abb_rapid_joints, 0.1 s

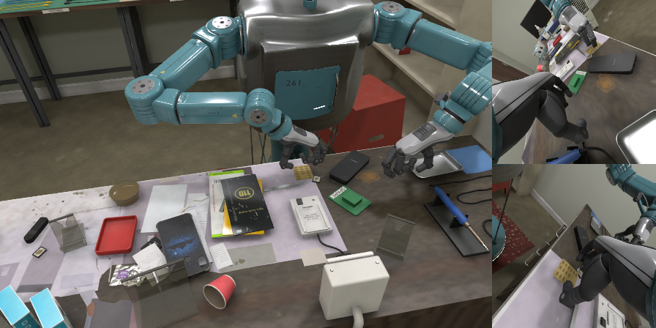R joints 93 48 -82 124 85 -54 -19, 450 -76 18, 9 3 -100, 0 100 3, 32, tips 15 14 109, 15 79 109, 6 43 74. L joints 94 45 -71 97 100 -68 -37, 567 138 61, 5 0 -100, -12 99 0, 35, tips 15 -12 112, 15 -82 113, 6 -43 74. Torso joints 126. Base. Camera 1172 -288 646, -77 7 -63, 13 99 -5
T_ROB_R: MoveAbsJ [92.5,48.3,-82.4,124.0,85.5,-53.8,-18.8], vmax, fine, tool0;
T_ROB_R: g_MoveTo 31.8;
T_ROB_R: Set_thumb [15.4,14.4,108.6];
T_ROB_R: Set_index [15.5,79.2,109.4];
T_ROB_R: Set_middle [6.3,43.3,73.9];
T_ROB_L: MoveAbsJ [94.0,44.8,-70.9,97.0,99.7,-67.5,-36.6], vmax, fine, tool0;
T_ROB_L: g_MoveTo 35.4;
T_ROB_L: Set_thumb [15.3,-12.2,111.7];
T_ROB_L: Set_index [15.2,-82.0,112.6];
T_ROB_L: Set_middle [6.4,-43.2,74.1];
Set_torso [125.9];
Set_base [0.0,0.0,0.0];

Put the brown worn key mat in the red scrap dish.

T_ROB_R: MoveAbsJ [91.0,47.8,-83.8,122.3,83.9,-52.0,-20.2], vmax, fine, tool0;
T_ROB_R: g_MoveTo 31.9;
T_ROB_R: Set_thumb [15.3,15.0,109.2];
T_ROB_R: Set_index [15.1,79.6,109.5];
T_ROB_R: Set_middle [6.3,43.3,74.4];
T_ROB_L: MoveAbsJ [94.1,44.9,-70.9,97.1,99.7,-67.6,-36.5], vmax, fine, tool0;
T_ROB_L: g_MoveTo 35.5;
T_ROB_L: Set_index [14.9,-82.5,113.1];
T_ROB_L: Set_middle [6.4,-43.3,73.7];
